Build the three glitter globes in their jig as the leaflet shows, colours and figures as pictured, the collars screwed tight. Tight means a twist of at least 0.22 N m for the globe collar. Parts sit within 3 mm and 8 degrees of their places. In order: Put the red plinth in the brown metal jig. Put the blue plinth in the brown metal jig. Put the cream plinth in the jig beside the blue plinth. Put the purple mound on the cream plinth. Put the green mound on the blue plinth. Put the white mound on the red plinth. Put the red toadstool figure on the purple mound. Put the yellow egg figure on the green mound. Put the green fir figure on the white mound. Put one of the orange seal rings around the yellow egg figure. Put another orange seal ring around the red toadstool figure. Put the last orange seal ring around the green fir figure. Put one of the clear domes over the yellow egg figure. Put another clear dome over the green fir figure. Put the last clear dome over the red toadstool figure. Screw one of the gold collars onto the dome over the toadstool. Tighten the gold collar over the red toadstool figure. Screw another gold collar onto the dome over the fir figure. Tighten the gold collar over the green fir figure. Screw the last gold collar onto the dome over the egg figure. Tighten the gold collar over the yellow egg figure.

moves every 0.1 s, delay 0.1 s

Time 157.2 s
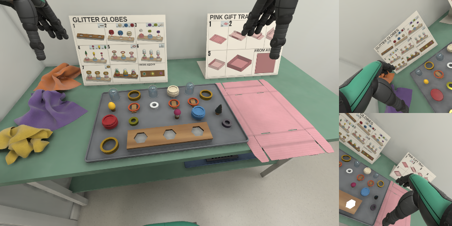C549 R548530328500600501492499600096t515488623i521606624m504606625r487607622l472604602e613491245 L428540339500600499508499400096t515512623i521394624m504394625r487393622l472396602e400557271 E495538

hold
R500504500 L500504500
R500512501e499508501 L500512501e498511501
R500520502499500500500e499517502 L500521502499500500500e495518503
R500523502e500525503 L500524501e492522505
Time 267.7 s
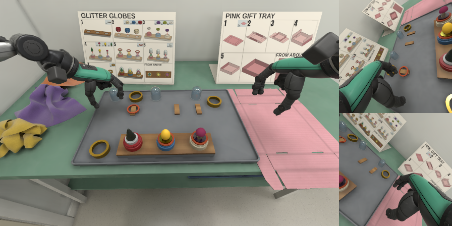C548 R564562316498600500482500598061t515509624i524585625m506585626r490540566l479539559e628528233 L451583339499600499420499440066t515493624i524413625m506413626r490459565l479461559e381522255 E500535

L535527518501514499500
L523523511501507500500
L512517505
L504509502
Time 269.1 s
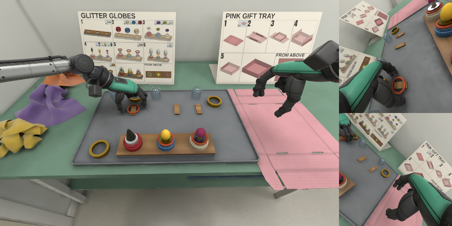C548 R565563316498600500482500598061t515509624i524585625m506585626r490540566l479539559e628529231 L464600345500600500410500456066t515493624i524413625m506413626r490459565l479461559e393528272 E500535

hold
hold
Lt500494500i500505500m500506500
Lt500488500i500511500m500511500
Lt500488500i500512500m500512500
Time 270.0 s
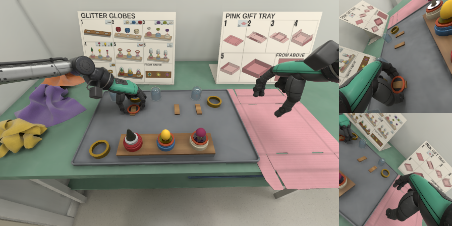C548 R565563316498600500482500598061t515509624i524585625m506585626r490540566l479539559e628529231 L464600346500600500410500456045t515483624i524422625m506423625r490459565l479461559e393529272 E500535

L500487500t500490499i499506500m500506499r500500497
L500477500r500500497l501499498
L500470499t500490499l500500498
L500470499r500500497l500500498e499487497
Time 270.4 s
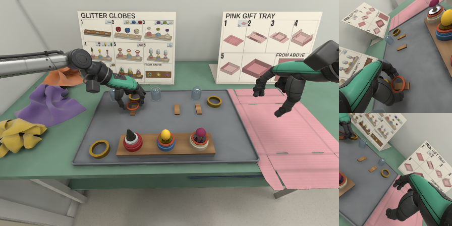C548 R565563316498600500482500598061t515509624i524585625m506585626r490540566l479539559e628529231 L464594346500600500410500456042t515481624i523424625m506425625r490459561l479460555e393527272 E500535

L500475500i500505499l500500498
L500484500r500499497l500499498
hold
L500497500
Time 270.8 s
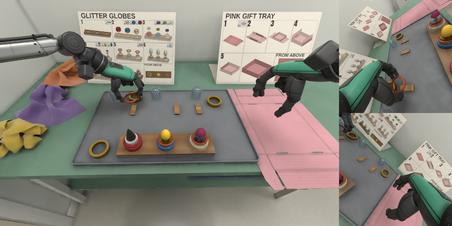C548 R565563316498600500482500598061t515509624i524585625m506585626r490540566l479539559e628529231 L464585346500600500410500456042t515481624i524424625m506425625r490459558l479460553e392523271 E500535

Lr499499498l500499498
hold
L500499499
L501491494500499500500
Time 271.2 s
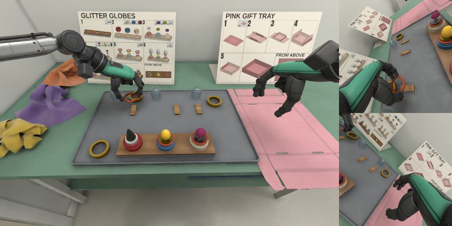C548 R565563316498600500482500598061t515509624i524585625m506585626r490540566l479539559e628529231 L464585346500600500410500456042t515481624i524424625m506425625r490458556l478459551e392523270 E500535

L502483486500497500500
L506477470499493500500
Re500500501 L509477454499490500500e482484473
L511479443499488500500e480485467
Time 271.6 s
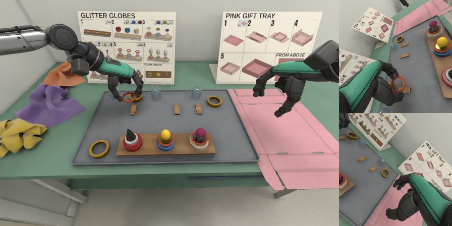C548 R565563316498600500482500598061t515509624i524585625m506585626r490540566l479539559e628529231 L466578337500600499413500450042t515481624i524424625m506425625r490458556l478459551e389521266 E500535

L511483439499488500500e482489467
L511490440498489500500
L510496445498491500500
L508504460498494500500
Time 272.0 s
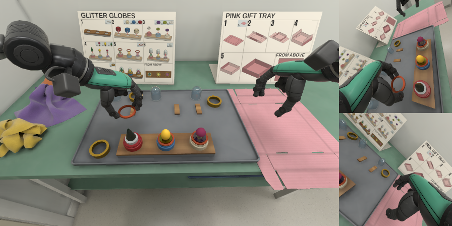C548 R565563316498600500481500598061t515509624i524585625m506585626r490540566l479539559e628529231 L470572314501600499422500437042t515481624i524424625m506425625r490458556l478459551e382516253 E500535

L505510475
L502510489
hold
hold
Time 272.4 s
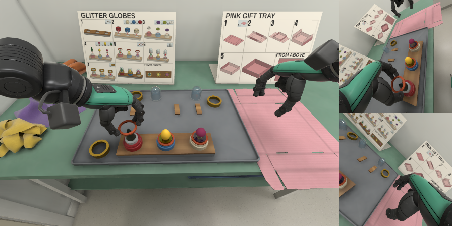C548 R565563316498600500482500598061t515509624i524585625m506585626r490540566l479539559e628529231 L472575304501600498425499434042t515481624i524424625m506425625r490458556l478459551e379518249 E500535

hold
L499506502495500495500
L497514503491500491500
L496522504491500491500
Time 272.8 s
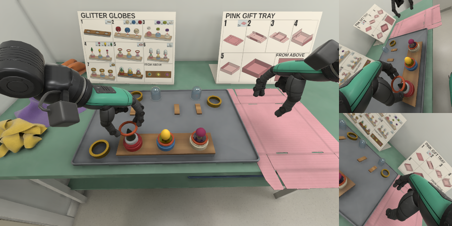C548 R565563316498600500482500598061t515509624i524585625m506585626r490540566l479539559e628529231 L472577305505600493425499434042t515481624i524424625m506425625r490458556l478459551e379519249 E500535

L497524503494500493500
L499521501
L500516500499499499500e501502503
L500509499e500499502
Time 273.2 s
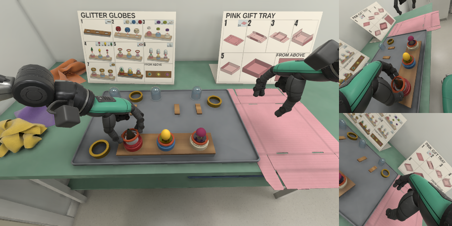C548 R565563316498600500482500598061t515509624i524585625m506585626r490540566l479539559e628529231 L471586305513598486425500434042t515481624i524424625m506425625r490458556l478459551e378524249 E500535

L500503499500500500500e500499501
Le500500500
hold
hold
hold
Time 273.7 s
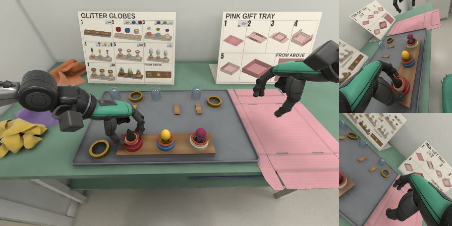C548 R565563317498600500482500598061t515509624i524585625m506585626r490540566l479539559e628530231 L471588305513598486425500434042t515481624i524424625m506425625r490458556l478459551e378524249 E500535

L501499499
hold
L501500499
L501501499501500501500
L501502498503500503500
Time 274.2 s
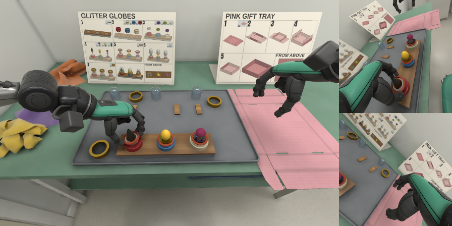C548 R565563317498600500482500598061t515509624i524585625m506585626r490540566l479539559e628529231 L472587305513598486425500434042t515481624i524424625m506425625r490458556l478459551e378523249 E500535

L501502499506500505500
L501503499507500506500e501500503
L501503499507500506500
L500503499506500505500
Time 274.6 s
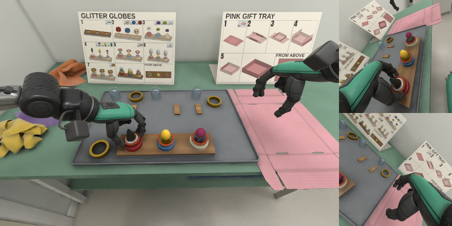C548 R565563316498600500482500598061t515509624i524585625m506585626r490540566l479539559e628529231 L472588305507599492425500434042t515481624i524424625m506425625r490458556l478459551e379523250 E500535

L500501499504500504500
L500501499502500502500
hold
hold
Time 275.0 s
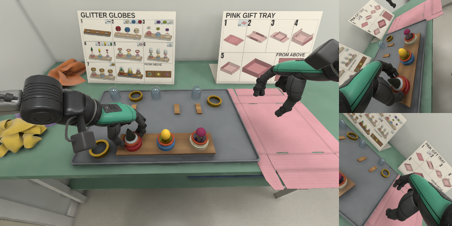C548 R565563316498600500482500598061t515509624i524585625m506585626r490540566l479539559e628529231 L472589304501600498425500434042t515481624i524424625m506425625r490458556l478459551e379522251 E500535

L500500500
hold
Lt501495500i500502500m500502500
Lt500499500i500500501m500501500
Lt500501500i500499500m500499500
Lt500502500i500498500m500498500
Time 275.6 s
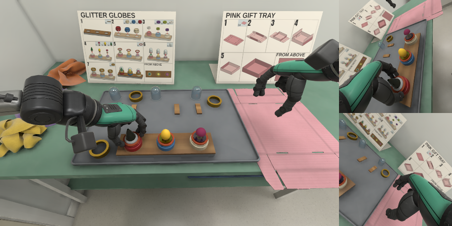C548 R565563316498600500482500598061t515509624i524585625m506585626r490540566l479539559e628529231 L472589304501600498425500434044t515482624i524423626m506424625r490458556l478459551e379522251 E500535

Lt500502500m500497500
Lt500503500i500497500m500497500
Lt500508500i500493500m500493500r500500503l500500502
Lt500507500i500494500r500501503l500501503
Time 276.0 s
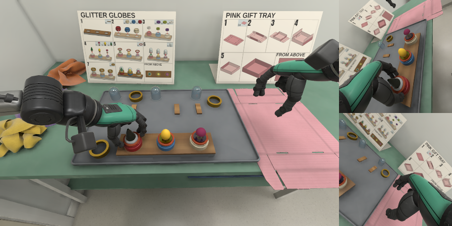C548 R565563316498600500482500598061t515509624i524585625m506585626r490540566l479539559e628529231 L472589304501600498425500434050t515485624i524420625m506421625r490458556l478459551e379522251 E500535

Lr500502507l501502506
hold
Ll500500503
Lr500500502l500500502
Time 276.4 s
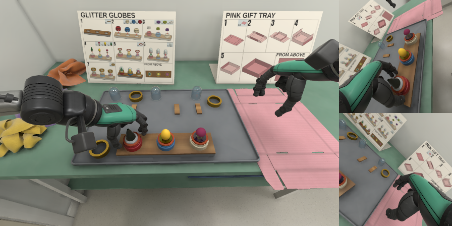C548 R565563316498600500482500598061t515509624i524585625m506585626r490540566l479539559e628529231 L472589304501600498425500434061t515491624i524415625m506416625r490460563l479461557e379522251 E500535

R503499500500501500500 L500494500500499500500r500500502l500500502
R508499500500503500500 L500483500500498500500l501501502
R512498500500504500500 L502469506500494500500r500500502
R512498499500504499500 L504458517500487501500
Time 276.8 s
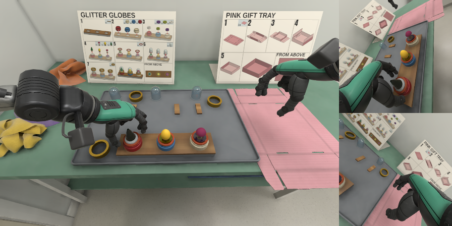C548 R567563316498600500484500599061t515509624i524585625m506585626r490540566l479539559e628530230 L472585305502600498426500433061t515491624i524415625m506416625r490460565l479461559e379522250 E500535

R509498500 L508462533501482501500
R505499500500501500500 L512476550500479501500
L514493562500478501500
L515503567500478501500e540485544
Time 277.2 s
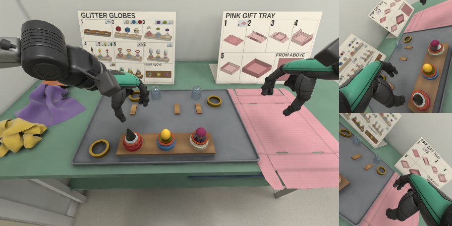C548 R570562316499600500487500599061t515509624i524585625m506585626r490540566l479539559e628531229 L475572320501600499446499416061t515491624i524415625m506416625r490460566l479461559e385514258 E500535

L516508567501478500500e542490541
L515510566501478500500e547493539
L514513563502481501500
L513516560502485501500
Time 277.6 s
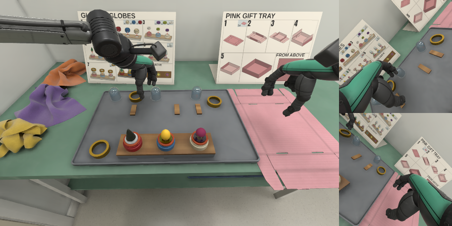C548 R570563316499600500487500599061t515509624i524585625m506585626r490540566l479539559e628532229 L481575347500600498473498404061t515491624i524415625m506416625r490460566l479461559e402510275 E500535

L510520548501491501500
L506521531501495500500
L503516515
L500509505
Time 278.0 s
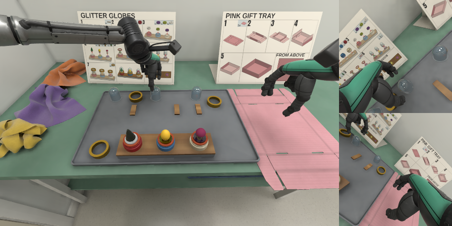C548 R570563316499600500487500599061t515509624i524585625m506585626r490540566l479539559e628531229 L485583364499600498485498401061t515491624i524415625m506416625r490460566l479461559e417515285 E500535

hold
hold
hold
L499508501
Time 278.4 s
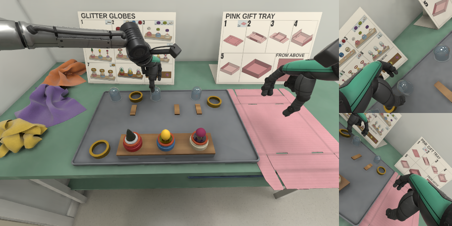C548 R570563316499600500487500599061t515509624i524585625m506585626r490540566l479539559e628531229 L485584364500600499485499401061t515491624i524415625m506416625r490460566l479461559e418516286 E500535

L499516501501500500500e502504502
L499523501e504505503
L499523500e502509503
L499520500e502509503
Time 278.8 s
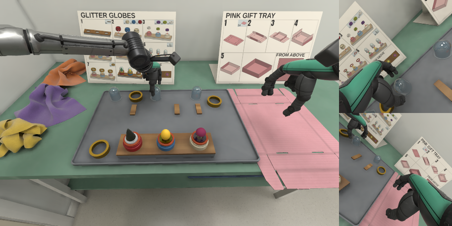C548 R570562316499600500487500599061t515509624i524585625m506585626r490540566l479539559e628531229 L485591365499600500485500401061t515491624i524415625m506416625r490460566l479461559e418517287 E500535

L500515499
L500508500
hold
hold
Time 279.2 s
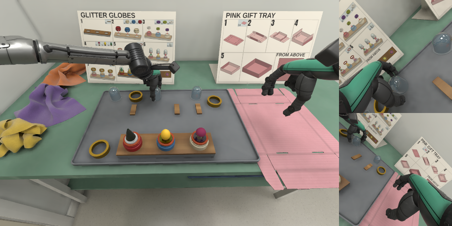C548 R570562316499600500487500599061t515509624i524585625m506585626r490540566l479539559e628531229 L485596365499600500485500401061t515491624i524415625m506416625r490460566l479461559e419520288 E500535

R500500500
hold
Lt500495500i500506500m500506500
Lt500489500i500511500m500511500
Lt500488500i500512500m500512500
Lt500489500i500512500m500512500
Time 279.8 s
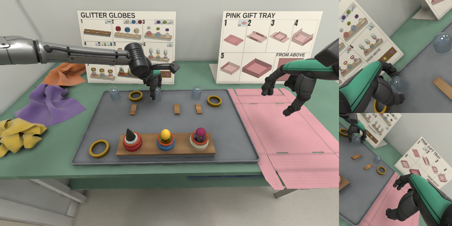C548 R570562316499600500487500599061t515509624i524585625m506585626r490540566l479539559e628531229 L485596365499600500485500401047t515485625i524423626m506423625r490460566l479461559e419520288 E500535

Lt500490500i500511500m500510500
Lt500501500i499501500m500501500
L500500499t501494499i499502499m500501499r500500499
Lt501488497i499504498m500503498r500500497l500500498
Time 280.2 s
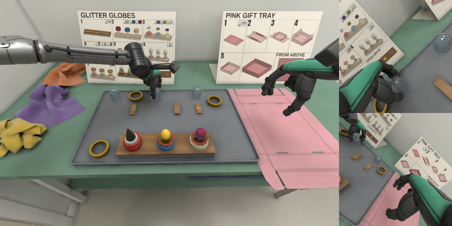C548 R570562316499600500487500599061t515509624i524585625m506585626r490540566l479539559e628531229 L485596365499600500485500401038t515482625i524429626m506429626r490460566l479461559e419520288 E500535

Lt502484496i499507498m500505497l501500497
Lt501486497m500506498r500500497
L500495500t501485497i499510498m500508498r500500497l501499497
L500487500
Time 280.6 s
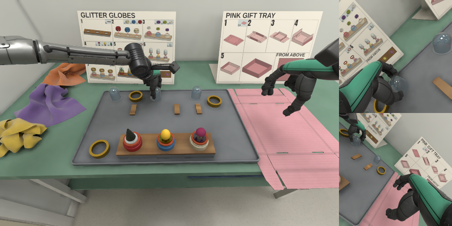C548 R570562316499600500487500599061t515509624i524585625m506585626r490540566l479539559e628531229 L485596365499600500485500401036t515479624i524428625m506429625r490460563l479461557e419520288 E500535

L500477500r500500497l500500498
L500470500r500499497l500500498
L499470500
L500475499r500499497l500499498e499487496
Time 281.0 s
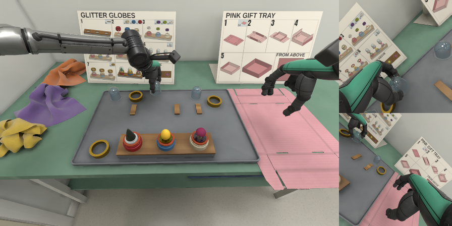C548 R570562316499600500487500599061t515509624i524585625m506585626r490540566l479539559e628531229 L485587365500600500485500401036t515480624i524429625m506430625r490460559l479461554e418517287 E500535

L500484499
hold
Lr500499499l500499499
hold
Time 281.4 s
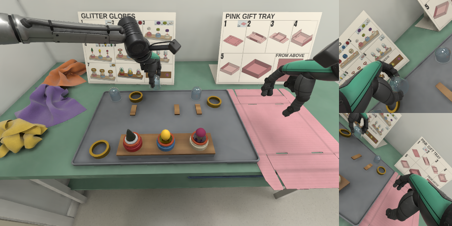C548 R570563317499600500487500599061t515509624i524585625m506585626r490540566l479539559e628531229 L485581365499600500485500401036t515480624i524429625m506430625r490459557l478459552e418514286 E500535

hold
L502496488r500498499l500499499
L505493475
L508488458
L510486447e484484486
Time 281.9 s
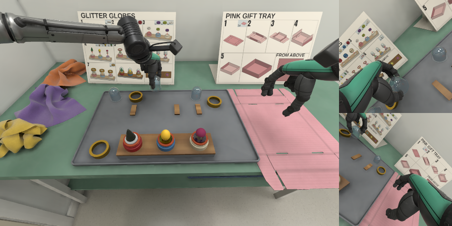C548 R570563316499600500487500599061t515509624i524585625m506585626r490540566l479539559e628531229 L486580360500600500485500401036t515480624i524429625m506430625r490457556l478458551e416513284 E500535

L512483439e485480484
L513483435500500501500e489480485
L514482434e494481487
L513484434e496482488
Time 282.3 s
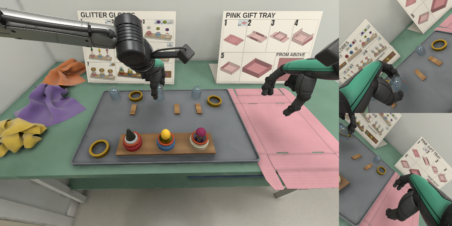C548 R570562316499600500487500599061t515509624i524585625m506585626r490540566l479539559e628531229 L491574337500600501485501401035t515480624i524429625m506430625r490457556l478458551e410505278 E500535

L512488436e500484491
L511494442e504486494
L509502457
L506510473
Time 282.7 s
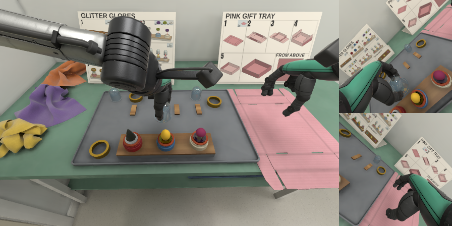C548 R570563317499600500487500599061t515509624i524585625m506585626r490540566l479539559e628531229 L496569312499600502485502401035t515480624i524429625m506430625r490457556l478458551e409499274 E500535

L503509488500500500500
hold
hold
hold
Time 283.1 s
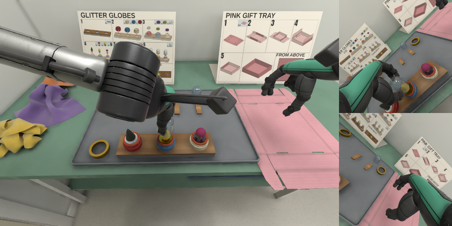C548 R570562316499600500487500599061t515509624i524585625m506585626r490540566l479539559e628531229 L497572305499600502485502401035t515480624i524429625m506430625r490457556l478458551e411498275 E500535

L500508500498500500500
L499516501
L499520501
L500518500
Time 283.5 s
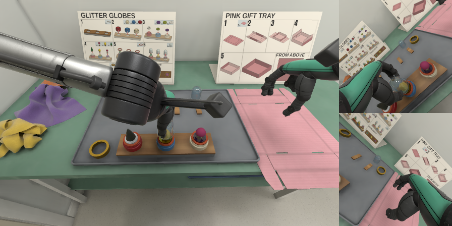C548 R570562316499600500487500599061t515509624i524585625m506585626r490540566l479539559e628531229 L497576305499600500485500401035t515480624i524429625m506430625r490457556l478458551e411500276 E500535

L500515500
L500510500e502503503
L500507500e502501502
L500506500e502499501
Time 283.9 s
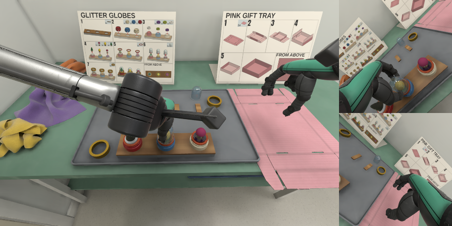C548 R570562316499600500487500599061t515509624i524585625m506585626r490540566l479539559e628531229 L497581305499600500485500401035t515480624i524429625m506430625r490457556l478458551e413503279 E500535

L500504499e501500501
hold
hold
hold
Lt501489498i499507499m500505498
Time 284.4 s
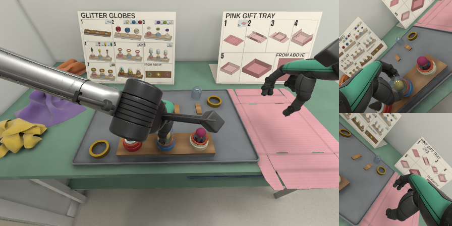C548 R570562316499600500487500599061t515509624i524585625m506585626r490540566l479539559e628531229 L497583305499600500485500401035t515480624i524429625m506430625r490457556l478458551e413503279 E500535

Lt500496500i500502500m500502500
Lt500501500i500499500m500499500
Lt500501500i500499500m500499500
Lt500502500i500498500m500498500
Lt500502500i500498500m500498500
L500500500t500505500i500494500m500493500r500501501l500501501
Lt500510500i499489500m500488500r500501502
Lt500507500i499491500r500502506l501502505
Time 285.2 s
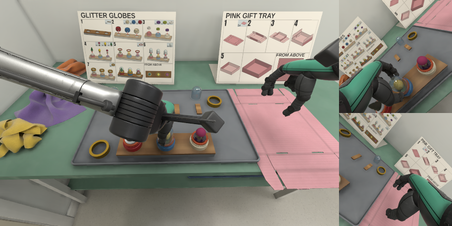C548 R570562316499600500487500599061t515509624i524585625m506585626r490540566l479539559e628531229 L497583305499600500485500401046t515485624i525423626m506424625r490457556l478458551e413503279 E500535

Lr500501504l501501504
Lr500503504l501501506
Lr500501505
L500498500l500501504
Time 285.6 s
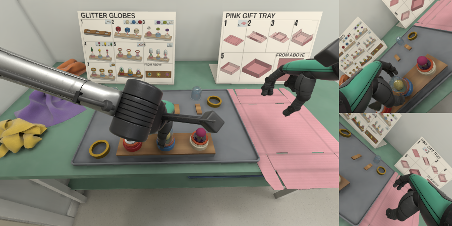C548 R570562316499600500487500599061t515509624i524585625m506585626r490540566l479539559e628531229 L497583305499600500485500401060t515490624i524416626m506416625r490460562l479460557e413503279 E500535

L499488501l500500502
L497476503l500500501
L487467514r500500501
L474466527
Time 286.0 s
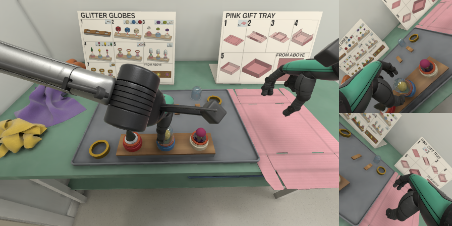C548 R570562316499600500487500599061t515509624i524585625m506585626r490540566l479539559e628531229 L496577306499600500485500401060t515491624i524416626m506416625r490460565l478461559e412501277 E500535

L463478540e465504477
L456493547
L454505550
L453508550500500500500
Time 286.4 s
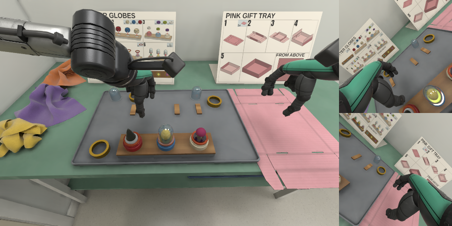C548 R570562316499600500487500599061t515509624i524585625m506585626r490540566l479539559e628531229 L481570322499600500485500401060t515491624i524416626m506416625r490460566l478461559e399503269 E500535

L453510550e483516491
L453510550e489514495
L454510550e494512499
L454511549e497511502
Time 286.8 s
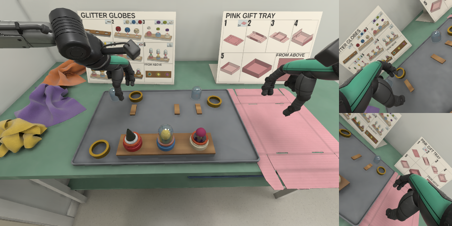C548 R570562316499600500487500599061t515509624i524585625m506585626r490540566l479539559e628531229 L462574343500600499485499401060t515491624i524416626m506416625r490460566l478461559e392510266 E500535

L456514547
L461517542
L473520529
L485519517
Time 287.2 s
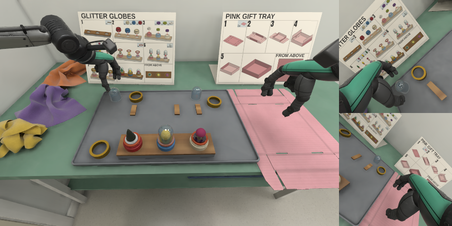C548 R570563317499600500487500599061t515509624i524585625m506585626r490540566l479539559e628531229 L445580361500600499485499401060t515491624i524416626m506416625r490460566l478461559e392516268 E500535

L495512507
hold
L501499500500500500500
hold
